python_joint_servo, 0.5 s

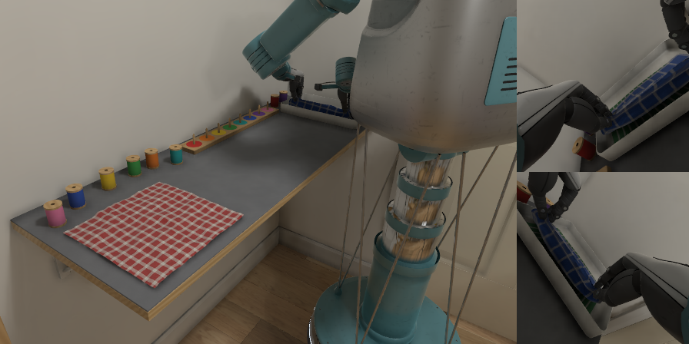R joints 34 -3 -73 81 -26 -112 96, 424 -31 58, 18 -25 -95, 76 -58 30, 0, tips 15 40 124, 21 54 125, 4 53 126. L joints 48 23 -57 63 83 -32 -43, 582 75 59, 18 -25 -95, -57 76 -31, 0, tips 13 -40 124, 22 -52 126, 5 -53 124. Torso joints 361. Base. Camera -620 702 461, 82 -33 -47, -36 -93 3
right.servo_j([0.596, -0.056, -1.276, 1.421, -0.451, -1.960, 1.683])
right.gripper.move(0.000)
right.move_thumb(0.015, 0.040, 0.124)
right.move_index(0.021, 0.054, 0.125)
right.move_middle(0.004, 0.053, 0.126)
left.servo_j([0.835, 0.398, -0.988, 1.108, 1.441, -0.554, -0.758])
left.gripper.move(0.000)
left.move_thumb(0.013, -0.040, 0.124)
left.move_index(0.022, -0.052, 0.126)
left.move_middle(0.005, -0.053, 0.124)
torso.move(0.361)
base.move(0.000, 0.000, 0.000)

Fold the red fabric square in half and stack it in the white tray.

right.servo_j([0.628, -0.051, -1.296, 1.463, -0.417, -2.010, 1.672])
right.gripper.move(0.040)
right.move_thumb(0.016, 0.019, 0.125)
right.move_index(0.021, 0.075, 0.126)
right.move_middle(0.004, 0.074, 0.125)
left.servo_j([0.846, 0.431, -0.996, 1.172, 1.405, -0.568, -0.686])
left.gripper.move(0.041)
left.move_thumb(0.015, -0.018, 0.124)
left.move_index(0.021, -0.075, 0.125)
left.move_middle(0.004, -0.075, 0.125)
